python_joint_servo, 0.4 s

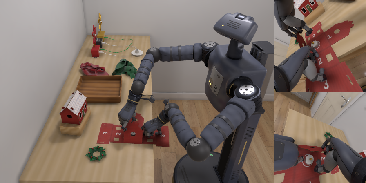R joints 82 22 -93 88 67 -49 26, 577 34 64, 1 0 -100, 68 74 1, 28, tips 16 17 106, 17 77 107, 6 43 75, -10 40 66, -21 39 59. L joints 68 32 -96 119 29 -80 87, 460 48 -2, -2 -1 -100, -99 13 2, 28, tips 16 -17 106, 16 -77 108, 6 -43 75, -10 -40 67, -21 -39 60. Torso joints 643. Base. Camera 679 1046 1022, -12 -81 -58, -99 15 -1
right.servo_j([1.425, 0.380, -1.632, 1.538, 1.166, -0.850, 0.456])
right.gripper.move(0.028)
right.move_thumb(0.016, 0.017, 0.106)
right.move_index(0.017, 0.077, 0.107)
right.move_middle(0.006, 0.043, 0.075)
right.move_ring(-0.010, 0.040, 0.066)
right.move_little(-0.021, 0.039, 0.059)
left.servo_j([1.194, 0.562, -1.674, 2.074, 0.511, -1.393, 1.519])
left.gripper.move(0.028)
left.move_thumb(0.016, -0.017, 0.106)
left.move_index(0.016, -0.077, 0.108)
left.move_middle(0.006, -0.043, 0.075)
left.move_ring(-0.010, -0.040, 0.067)
left.move_little(-0.021, -0.039, 0.060)
torso.move(0.643)
base.move(0.000, 0.000, 0.000)

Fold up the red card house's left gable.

right.servo_j([1.435, 0.308, -1.619, 1.469, 1.186, -0.873, 0.449])
right.gripper.move(0.027)
right.move_index(0.015, 0.077, 0.108)
right.move_middle(0.007, 0.043, 0.074)
right.move_little(-0.021, 0.039, 0.060)
left.servo_j([1.188, 0.558, -1.680, 2.050, 0.529, -1.382, 1.507])
left.gripper.move(0.032)
left.move_thumb(0.016, -0.018, 0.106)
left.move_index(0.015, -0.085, 0.112)
left.move_middle(0.006, -0.043, 0.074)
left.move_ring(-0.010, -0.040, 0.066)
